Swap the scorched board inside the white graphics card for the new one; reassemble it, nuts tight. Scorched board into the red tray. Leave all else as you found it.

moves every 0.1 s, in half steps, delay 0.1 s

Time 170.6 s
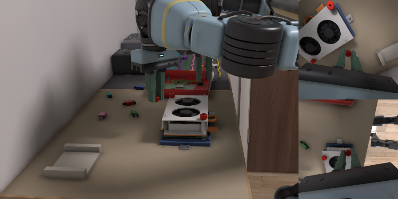C518 R538577523500600500598500520016e547522602 L504577484498600499423498437016e544532419

R500516470500412500500 L525514488502422498500e512506474
R500514486500446500500 L513514494500452498500
R499506496500482500500 L504506499500484500500
hold
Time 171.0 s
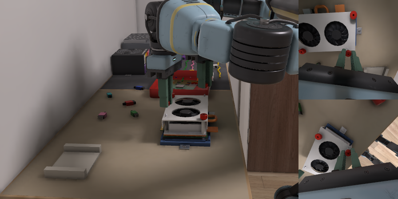C518 R538579518500600500576500566016e544525595 L509579482499600500459499409016e546533413

hold
R500512502500500500500 L498514500
R500524502 L496526501
R498524502 L496526503
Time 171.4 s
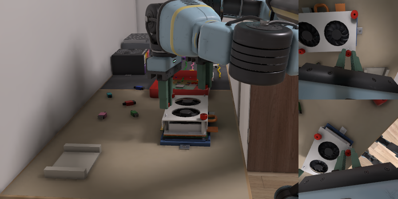C518 R538582518500600500575500566016e544527595 L508582482499600500458499409016e546535413

R500518502 L498518502
R500512500 L500512500
R500506500500492500500 L502508500500492500500
R498506500500456500500 L500508498500456500500
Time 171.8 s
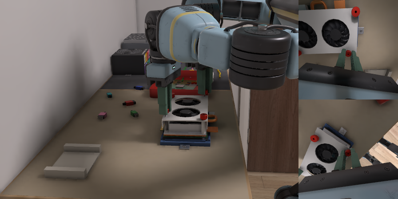C518 R538584518500600500575500566016e544528595 L508584482498600500459499409016e546536414

R498506500500416500500 L500508498500418498500
R500506500500396498500 L500508498500398498500e500500500
R502506500502394498500 L502508498500396500500e500498500
R500506502502392500500 L502508500500396500500e500502500
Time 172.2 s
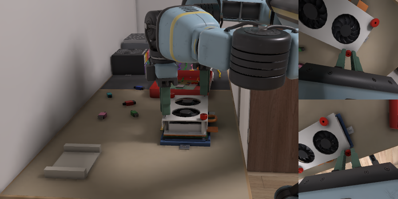C518 R538584518500600499522500597016e544530595 L508584482498600500519500402016e546536414

R498504502500392500500 L502508502500396500500e498504502
R498500502500394500500 L500510502500394500500e500504500
R498500502502394500500 L500510500500396500500e500504500
R498500502502392500500 L498508500502394500500e500504500
